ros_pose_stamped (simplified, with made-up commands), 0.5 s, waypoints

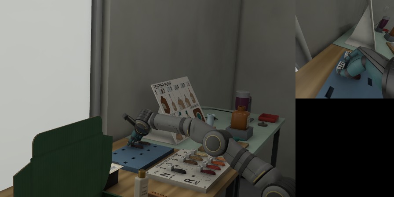R 720 -194 17, 59 -1 -81, -1 -100 0, 12, tips 13 21 105, 13 54 106, 5 36 60. Base. Camera -80 1161 521, 47 -86 -19, -87 -48 5
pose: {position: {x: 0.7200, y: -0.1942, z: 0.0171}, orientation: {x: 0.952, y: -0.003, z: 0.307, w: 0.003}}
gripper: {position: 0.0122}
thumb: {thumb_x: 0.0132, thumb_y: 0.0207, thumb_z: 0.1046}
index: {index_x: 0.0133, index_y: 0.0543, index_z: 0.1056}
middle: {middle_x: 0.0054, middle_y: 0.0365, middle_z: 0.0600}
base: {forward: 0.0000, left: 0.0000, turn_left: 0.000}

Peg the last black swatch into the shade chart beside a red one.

pose: {position: {x: 0.6907, y: -0.1811, z: 0.0564}, orientation: {x: 0.951, y: -0.002, z: 0.310, w: 0.003}}
gripper: {position: 0.0000}
thumb: {thumb_x: 0.0131, thumb_y: 0.0335, thumb_z: 0.1016}
index: {index_x: 0.0148, index_y: 0.0430, index_z: 0.1022}
middle: {middle_x: 0.0054, middle_y: 0.0366, middle_z: 0.0552}
base: {forward: -0.0002, left: 0.0000, turn_left: 0.000}
